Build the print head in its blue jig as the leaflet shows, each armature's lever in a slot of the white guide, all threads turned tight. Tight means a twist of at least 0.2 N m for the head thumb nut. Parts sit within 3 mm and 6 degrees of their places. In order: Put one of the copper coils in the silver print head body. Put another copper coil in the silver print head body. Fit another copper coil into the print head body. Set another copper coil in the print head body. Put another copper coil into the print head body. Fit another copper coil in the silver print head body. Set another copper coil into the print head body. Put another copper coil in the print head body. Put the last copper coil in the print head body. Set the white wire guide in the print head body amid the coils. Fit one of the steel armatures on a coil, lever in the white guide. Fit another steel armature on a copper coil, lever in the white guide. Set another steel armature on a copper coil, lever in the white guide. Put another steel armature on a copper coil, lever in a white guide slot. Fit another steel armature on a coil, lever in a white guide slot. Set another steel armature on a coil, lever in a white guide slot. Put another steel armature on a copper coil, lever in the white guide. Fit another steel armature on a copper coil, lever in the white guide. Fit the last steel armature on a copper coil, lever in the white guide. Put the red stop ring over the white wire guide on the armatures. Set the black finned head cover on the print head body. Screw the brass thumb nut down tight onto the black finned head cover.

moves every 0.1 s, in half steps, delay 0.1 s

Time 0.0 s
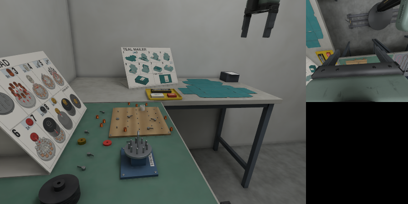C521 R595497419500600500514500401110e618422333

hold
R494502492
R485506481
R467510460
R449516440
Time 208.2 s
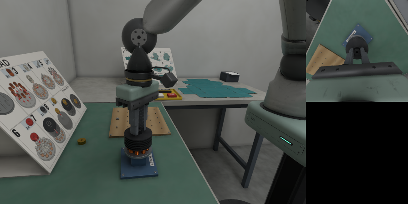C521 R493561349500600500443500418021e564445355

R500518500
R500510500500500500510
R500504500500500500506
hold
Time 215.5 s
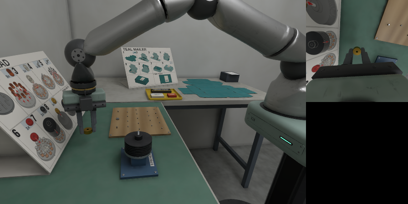C521 R454572365499600500589501546024e533476383

R548468481499464498500
R548472481500464500500
R547476479500464500500
R548476481502464499500
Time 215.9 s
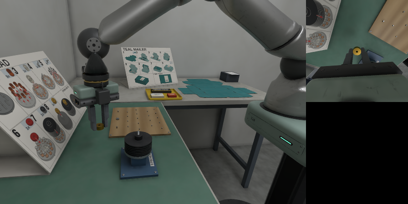C521 R465565361500600499573501569024e540464384

R546476481500464500500
R548478481499464498500
R548480481499464498500
R547484479500464500500
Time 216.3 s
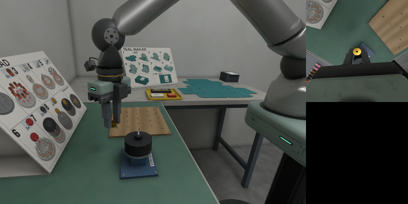C521 R476560356500600500550500586024e546455386

R548484481500464500500
R548486481500464500500
R546490480500464500500
R540494482500468500500
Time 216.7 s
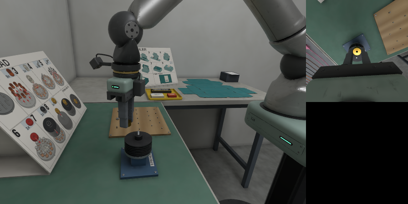C521 R487557352500600499524501597024e552448387

R534498487500474500500
R523506492499484498500
R511508495499492498500
R505506498
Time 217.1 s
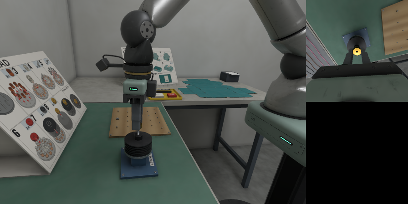C521 R493557349500600499507501600024e555445387

R502502499500498500500
hold
hold
R500500500
hold
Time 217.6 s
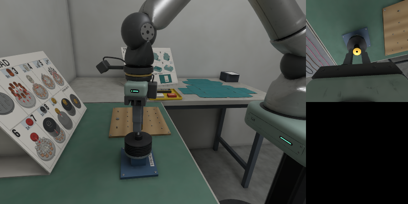C521 R493558349500600499506501600024e555445387

hold
R500502500
R502504499
R502506499
R500508500
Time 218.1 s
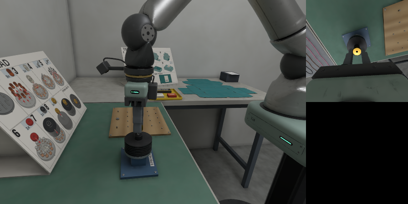C521 R494559349500600499506501600024e555446387

R498508501
R500506500
R500506500
hold
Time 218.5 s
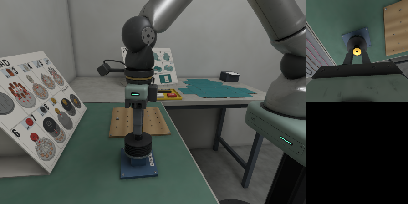C521 R494560349500600499506501600024e554446387

hold
hold
R500502500
R500506500
hold
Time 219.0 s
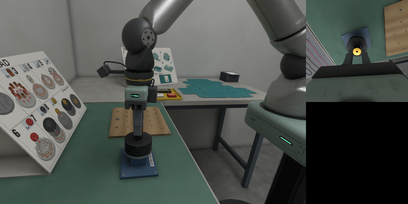C521 R494561349500600499506501600024e554446387

R500502500501508502500
R500502500500546500500
R500502500500586500500
R500502500502602499500
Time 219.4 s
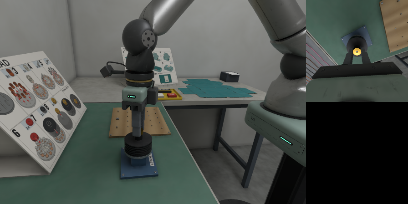C521 R494561349500600499530501595024e554446386

R500502500500606500500
R500502500500606500500
R500502500501606497500
R500502500499606498500
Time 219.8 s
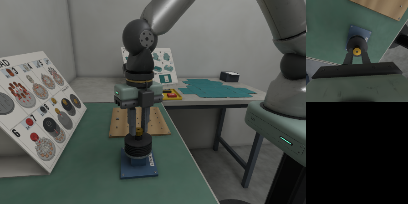C521 R494561348500600499590500544024e557444378

R501502502500606500500
R501502502502606499500
R501502502501606497500
R501502502499606498500e509502461
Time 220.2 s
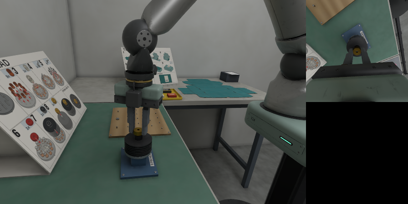C521 R493561348500600499593500464024e559444371

R501502502499606498500
R501502502501604497500
R501502502501604497500
R501502502499606498500
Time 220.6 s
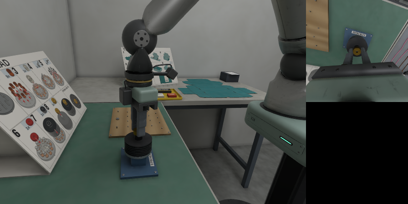C521 R493561349500600500539500408024e561444363

R501502502500606500500
R501502502500606500500
R501502502499606498500
R501502502499606498500
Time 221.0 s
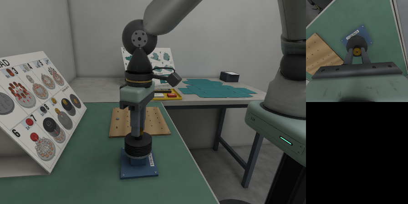C521 R493561349500600500459499409024e563445356

R501502502500606500500
R501502502502606499500
R500502500500606500500
R500502500500606500500e510518458
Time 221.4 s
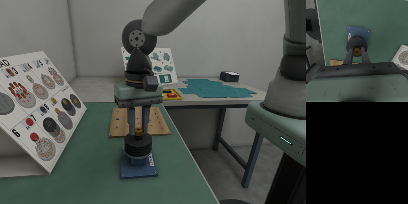C521 R493561349500600499405500468024e565447348

R500502500502604499500
R500502500500604500500
R500502500500598500500
R500502500500560500500
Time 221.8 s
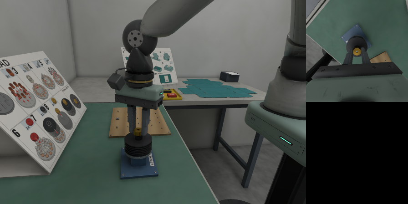C521 R494561349500600499411500546024e567451340

R500502500500520500500
hold
hold
R500502500499500498510
R500502500499500498508
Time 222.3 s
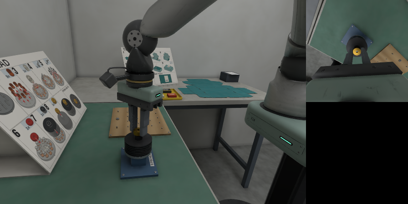C521 R494561349500600500421500561024e568452337

hold
hold
R500500500500476500500
R500500500501432502500
